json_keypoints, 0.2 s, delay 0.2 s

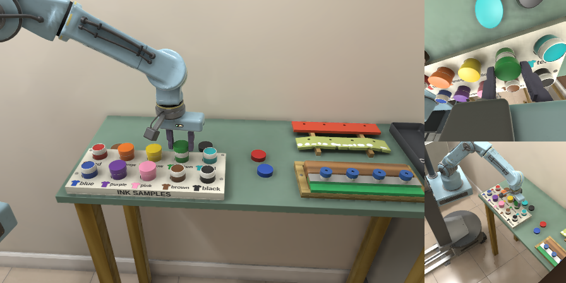R 360 -489 67, 0 0 -100, 9 -100 0, 39. Base. Camera -274 -748 535, 80 20 -56, 24 -97 0
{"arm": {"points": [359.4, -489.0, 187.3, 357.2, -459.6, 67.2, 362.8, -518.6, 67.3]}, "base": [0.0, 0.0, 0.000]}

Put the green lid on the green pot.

{"arm": {"points": [359.4, -489.0, 173.5, 357.4, -461.6, 53.5, 362.7, -516.9, 53.6]}}
